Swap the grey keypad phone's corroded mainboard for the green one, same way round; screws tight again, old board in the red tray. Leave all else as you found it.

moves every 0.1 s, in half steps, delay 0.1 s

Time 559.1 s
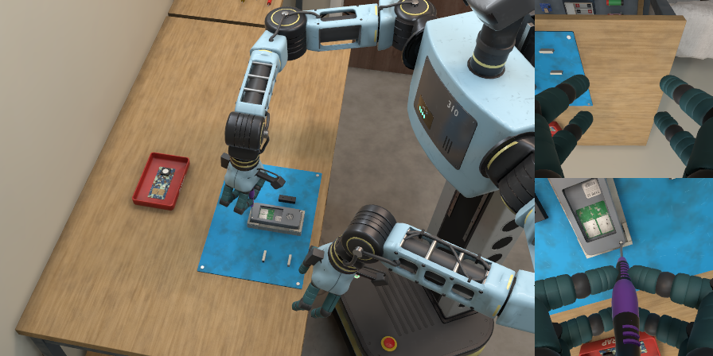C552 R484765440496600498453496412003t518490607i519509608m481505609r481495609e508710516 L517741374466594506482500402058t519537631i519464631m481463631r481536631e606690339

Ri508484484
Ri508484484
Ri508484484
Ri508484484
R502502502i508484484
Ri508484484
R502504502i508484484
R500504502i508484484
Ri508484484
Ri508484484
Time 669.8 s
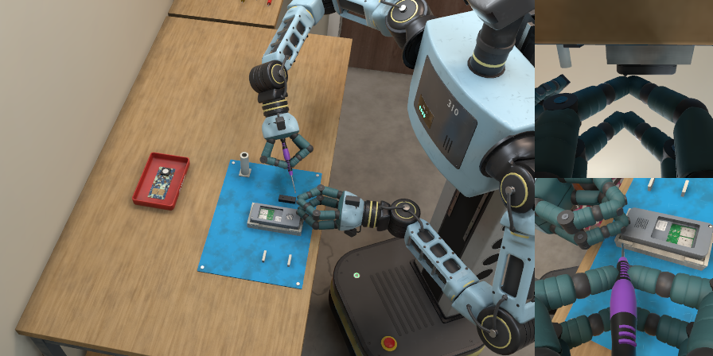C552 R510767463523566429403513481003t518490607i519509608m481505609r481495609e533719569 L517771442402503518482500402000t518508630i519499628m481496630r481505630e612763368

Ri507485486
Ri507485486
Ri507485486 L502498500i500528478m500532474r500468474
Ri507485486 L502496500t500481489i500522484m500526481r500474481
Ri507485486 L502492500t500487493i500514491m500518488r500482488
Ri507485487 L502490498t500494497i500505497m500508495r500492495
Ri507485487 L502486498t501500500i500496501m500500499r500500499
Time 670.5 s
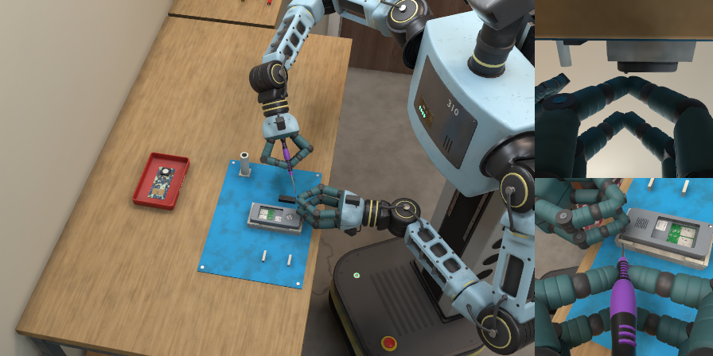C552 R510767463523566429403513481003t518490607i519509608m481505609r481495609e533719569 L517770442402503518482500402000t518508630i519498628m481495630r481506630e612763368

Ri507485486 L502484498t501500500m500500499r500500499
Ri507485486 L502482500m500500499r500500499
Ri508485486 L502480500
Ri508485486 L502482500t500492495i500511493m500513493r500487493
Ri508485486 Lt500483489i500524483m500525483r500475483
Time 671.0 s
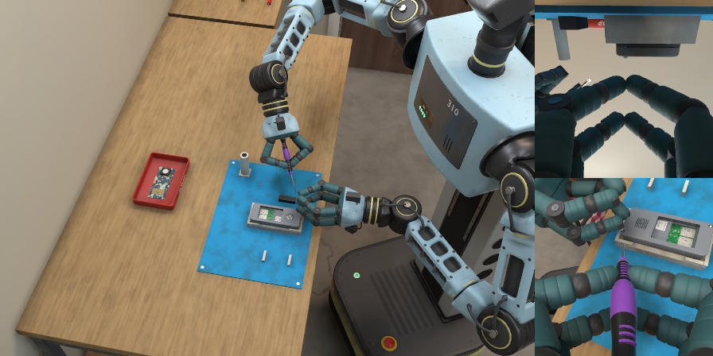C552 R510767463523566429403513481003t518490607i519509608m481505609r481495609e533719569 L517767442402503518482500402000t519508630i519495628m481494629r481507629e612763368

Ri508485486 Lt500481487i500527479m500529478r500471479
Ri508485486 Lt500488493i500518488m500520487r500480487
Ri508485486 Lt500495497i500509495m500511494r500489494
Ri508485486 Lt500501501i500499501m500501500r500499500
Ri508485486 Lt500503502i500495502m500497501r500503501
Ri508485486
Ri508485486
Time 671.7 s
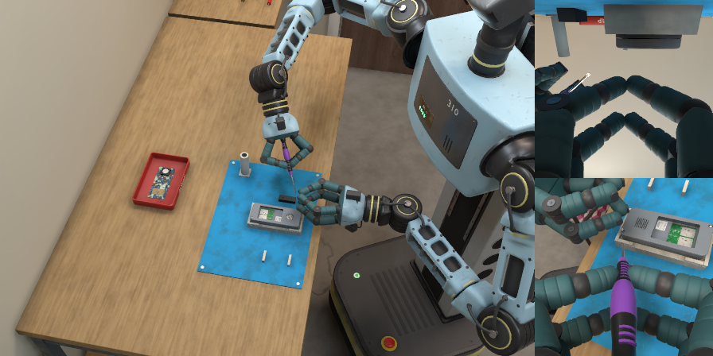C552 R510767463523566429403513481003t518490607i519509608m481505609r481495609e533719569 L517766442402503518482500402000t519510630i519493628m481493629r481508629e612762368

Ri508485486 Lt500491496i500512494m500513493r500486493
Ri508485486 Lt500481489i500526483m500526482r500473482
Ri508485486 Lt500479486i500530478m500530477r500469477
Ri508485486 Lt500484490i500523484m500525483r500476483
Ri508485486 Lt500491495i500514491m500516490r500484490
Ri508485486 Lt500497498i500505497m500507496r500493496
Ri508485486 Lt500503502i500496502m500497501r500503501
Ri508485486 Lt500504501i500495502m500497501r500504501
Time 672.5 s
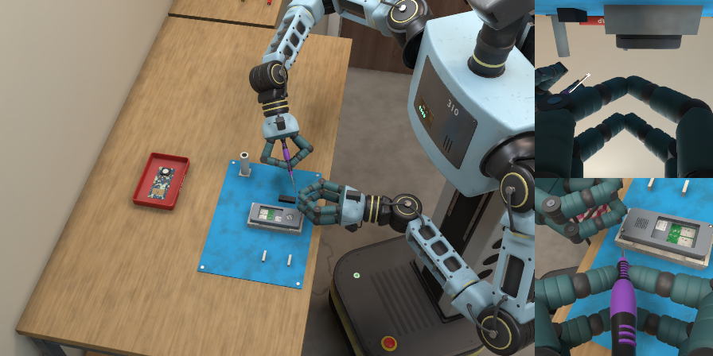C552 R510767463523566429403513481003t518490607i519509608m481505609r481495609e533719569 L517766442402503518482500402000t519508629i519496627m481494628r481507628e612762368

Ri508485486 Lt500503501m500497501r500503501
Ri508485486 Lt500500501i500499501m500500501r500500501
Ri508485486 Lt500489496i500513494m500514494r500486494
Ri508485486 Lt500480490i500527484m500527483r500472483
Ri508485486 Lt500478486i500530478m500531477r500469477
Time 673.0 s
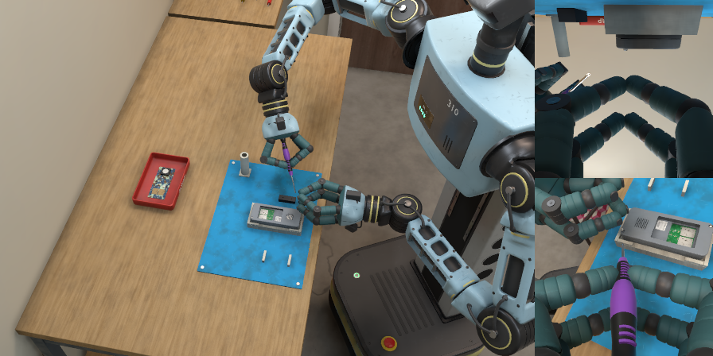C552 R510767463523566429403513481003t518490607i519509608m481505609r481495609e533719569 L517766442402503518482500402000t519507629i519496627m481495628r481506628e612762368

Ri508485486 Lt500483490i500524483m500526482r500474482
Ri508485486 Lt500489494i500515490m500517489r500483489
Ri508485486 Lt500496498i500506496m500508495r500492495
Ri508485486 Lt500503501i500497501m500498500r500502500
Ri508485486 Lt500504501i500495502m500497501r500503501
Ri508485487
Ri508485487 Lt500496499i500504498m500504498r500495498
Ri508485486 Lt500485493i500520489m500519489r500480489
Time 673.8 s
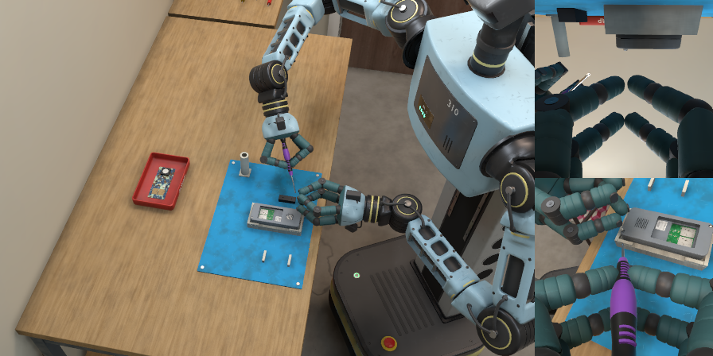C552 R510767463523566429403513481003t518490607i519509608m481505609r481495609e533719569 L517766442402503518482500402001t519510630i519493628m481493628r481508629e612762368

Ri508485486 Lt500477487i500531478m500530478r500470478
Ri508485486 Lt500482489i500526482m500526481r500474481
Ri508485486 Lt500488493i500517489m500518488r500483488
Ri508485486 Lt500494497i500508495m500509495r500492495
Ri508485486 Lt500501500i500499500m500499500r500501500
Ri508485487 Lt500504502i500495502m500495502r500504502
Ri508485487 Lr500504502
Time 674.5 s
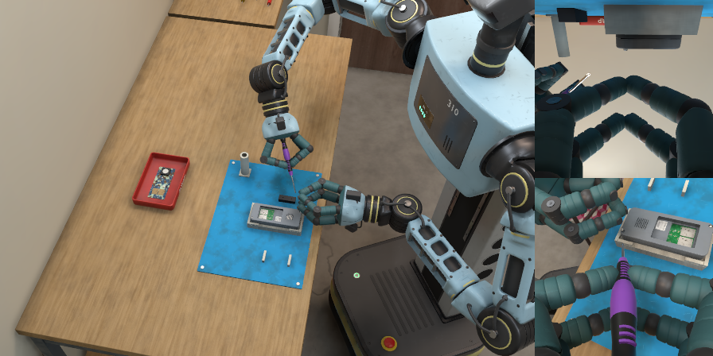C552 R510767463523566429403513481003t518490607i519509608m481505609r481495609e533719569 L517766442402503518482500402000t519509629i519495627m481493628r481508628e612762368

Ri508485486
Ri508485486 Lt499491496i500512494m500513494r500487494
Ri508485486 Lt499481489i500526483m500527483r500473483
Ri508485487 Lt500478486i500530478m500530477r500469477
Ri508485487 Lt500485491i500521486m500522485r500478485
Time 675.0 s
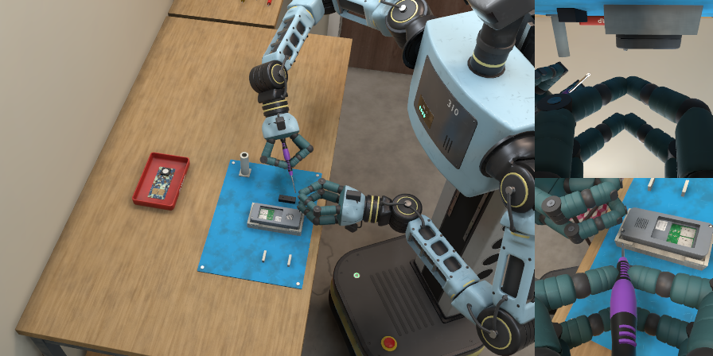C552 R510767463523566429403513481003t518490607i519509608m481505609r481495609e533719569 L517766442402503518482500402000t519508629i519496627m481495627r481506627e612762368

Ri508485486 Lt500492496i500512493m500513492r500487492
Ri508485486 Lt500499500i500503499m500503499r500497499
Ri508485486 Lt500504502i500495502m500496502r500504502
Ri508485487 Li500495502m500496502
Ri508485487
Ri508485486 Lt500491496i500512494m500513493r500487493
Ri508485486 Lt500481490i500526484m500526483r500474483
Ri508485486 Lt500479486i500530478m500530477r500470477
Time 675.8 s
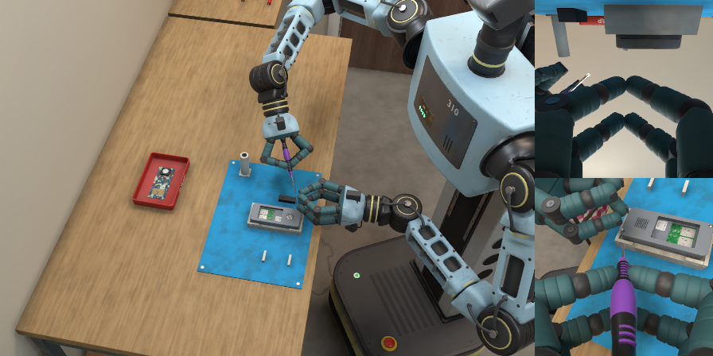C552 R510767463523566429403513481003t518490607i519509608m481505609r481495609e533719569 L517766442402503518482500402000t519507629i519496627m481495627r481506627e612762368

Ri508485487 Lt500486492i500520487m500522486r500478486
Ri508485487 Lt500492496i500512493m500513493r500487493
Ri508485486 Lt500499500i500502499m500504499r500497499
Ri508485486 Lt500504502i500495502m500496502r500504502
Ri508485486 Li500495502
Ri508485487
Ri508485487 Lt500491496i500512494m500513493r500487493
Ri508485486 Lt500481489i500526483m500526482r500474483
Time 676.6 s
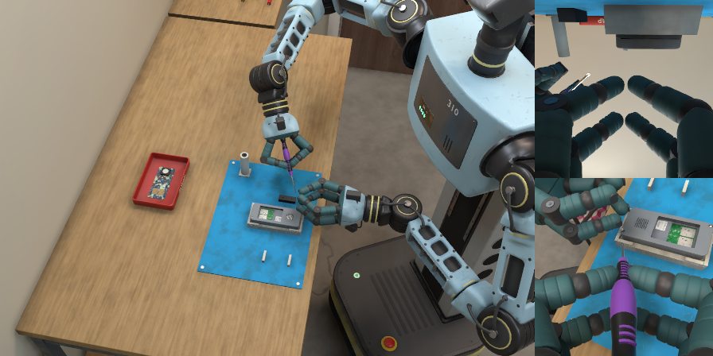C552 R510767463523566429403513481003t518490607i519509608m481505609r481495609e533719569 L517766442402503518482500402000t519509629i519494628m481494628r481507628e612762368

Ri508485486 Lt500479487i500529478m500530477r500470478
Ri508485487 Lt500486492i500520487m500522486r500478486
Ri508485487 Lt500493497i500511494m500513493r500487493
Ri508485486 Lt500499500i500502499m500504499r500496499
Ri508485486 Lt500504502i500495502m500496502r500504502
Ri508485487 Li500495502
Ri508485487
Ri508485487 Lt500491496i500512494m500513493r500487493
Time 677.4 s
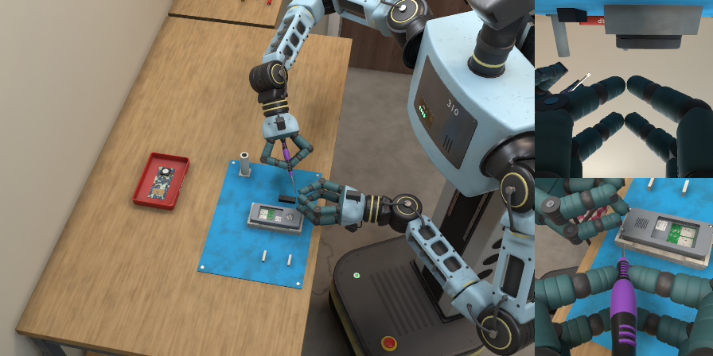C552 R510767463523566429403513481003t518490607i519509608m481505609r481495609e533719569 L517766442402503518482500402002t519510630i519492628m481492629r481509629e612762368

Ri508485486 Lt500481489i500526483m500526482r500474483
Ri508485486 Lt500479486i500530478m500530477r500470477
Ri508485486 Lt500485491i500522485m500523484r500477484
Ri508485487 Lt500492496i500513493m500514492r500486492
Ri508485487 Lt500498499i500504498m500505497r500495497
Ri508485486 Lt500504502i500495502m500496502r500504502
Ri508485486 Lt500504502i500495502m500496502r500504502
Ri508485487
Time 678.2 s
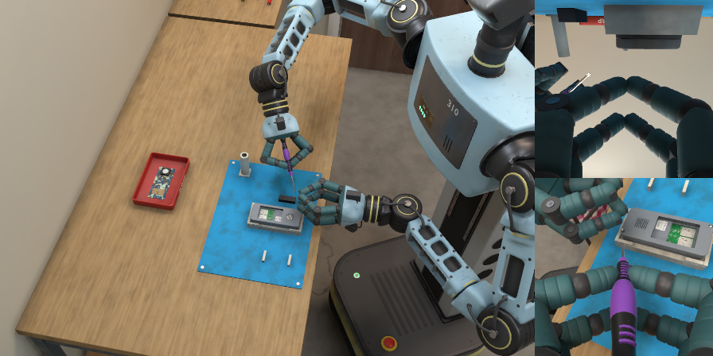C552 R510767463523566429403513481003t518490607i519509608m481505609r481495609e533719569 L517766442402503518482500402000t519510629i519494628m481493628r481508628e612762368

Ri508485487 Lt500495498i500506498m500507497r500493497
Ri508485486 Lt500484492i500521488m500522487r500478487
Ri508485486 Lt500477486i500531478m500532477r500468477
Ri508485487 Lt500481489i500526481m500528480r500472481
Ri508485487 Lt500488493i500518488m500519487r500481488
Ri508485486 Lt500494497i500509495m500511494r500490494
Ri508485486 Lt500501501i500499500m500501500r500499500
Ri508485487 Lt500504502i500495502m500497502r500504502
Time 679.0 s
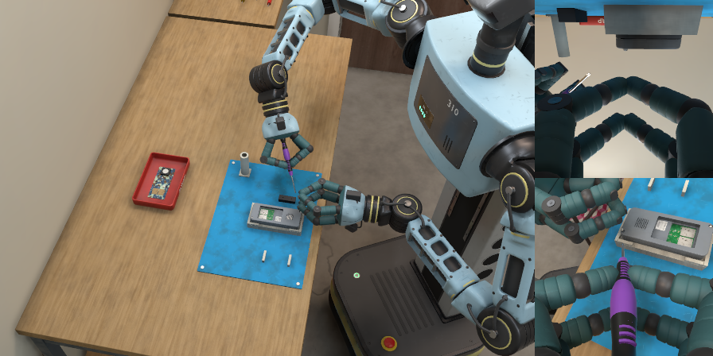C552 R510767463523566429403513481003t518490607i519509608m481505609r481495609e533719569 L517766442402503518482500402000t519508628i519496627m481495628r481507627e612762368

Ri508485487
Ri508485487
Ri508485486 Lt500490495i500513493m500514492r500485492
Ri508485486 Lt500480489i500527482m500527481r500472482
Ri508485487 Lt500479487i500529479m500530477r500470478
Ri508485487 Lt500486492i500520487m500521485r500479486
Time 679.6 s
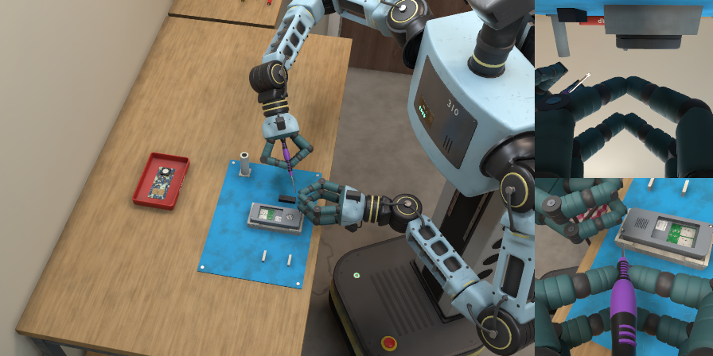C552 R510767463523566429403513481003t518490607i519509608m481505609r481495609e533719569 L517766442402503518482500402000t519507628i519497626m481495628r481506627e612762368

Ri508485487 Lt500493497i500511494m500512493r500488493
Ri508485486 Lt500499500i500501499m500503498r500497498
Ri508485486 Lt500504502i500495503m500496502r500504502
Ri508485487 Li500495502
Ri508485487
Ri508485487 Lt500490495i500513493m500514492r500486492
Ri508485486 Lt500480489i500527482m500528481r500472482
Ri508485486 Lt500479487i500529478m500530477r500470477
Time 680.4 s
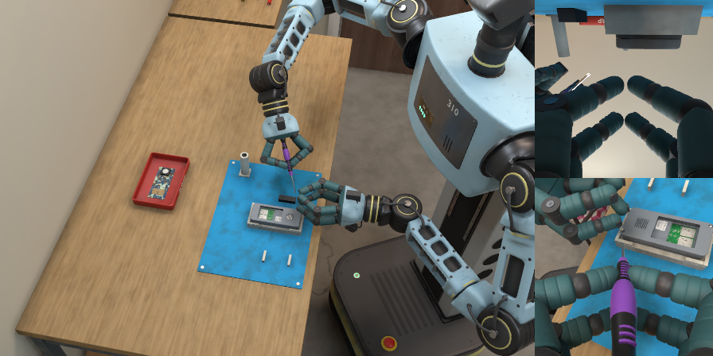C552 R510767463523566429403513481003t518490607i519509608m481505609r481495609e533719569 L517766442402503518482500402000t519507628i519496627m481495628r481506628e612762368

Ri508485487 Lt500487492i500520487m500521486r500479486
Ri508485487 Lt500493497i500511494m500512493r500488493
Ri508485487 Lt500500501i500501500m500503499r500497499
Ri508485486 Lt500504502i500495503m500496502r500504502
Ri508485486 Li500495502
Ri508485487
Ri508485487 Lt500490495i500513492m500514492r500486492
Ri508485487 Lt500480489i500527482m500528481r500473482
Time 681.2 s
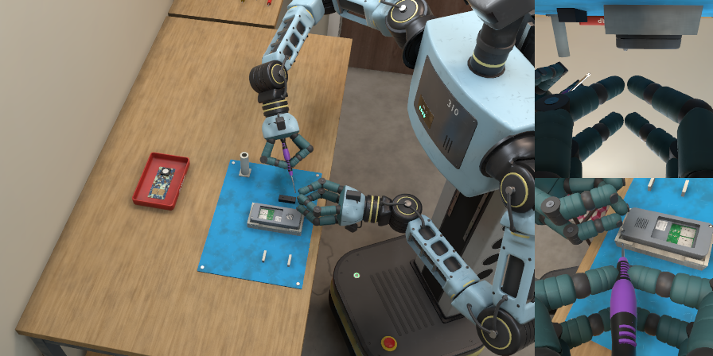C552 R510767463523566429403513481003t518490607i519509608m481505609r481495609e533719569 L517766442402503518482500402002t519510630i519492628m481492629r481509629e612762368

Ri508485486 Lt500479487i500529478m500530477r500470478
Ri508485486 Lt500485491i500522485m500523484r500477484
Ri508485487 Lt500492496i500513493m500514492r500486492
Ri508485487 Lt500498499i500504498m500505497r500495497
Ri508485487 Lt500504502i500495503m500496502r500504502
Ri508485486 Lt500504502r500504502
Ri508485486 Li500496502
Ri508485487 Lt500496499i500505498m500506498r500494498
